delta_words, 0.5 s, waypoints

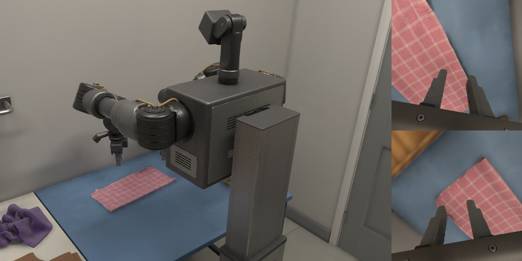R -120 843 1564, -13 99 10, 29 13 -95, 32. L -309 838 1491, 2 99 14, -12 -13 98, 32. Base. Camera 1755, 2 41 91, 100 -4 0

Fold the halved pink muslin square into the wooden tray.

R right 51 near 38 tipnear 1 cw 24 tipleft 5 L right 117 up 1 away 106 tipaway 5 cw 35 tipleft 5 B500500500
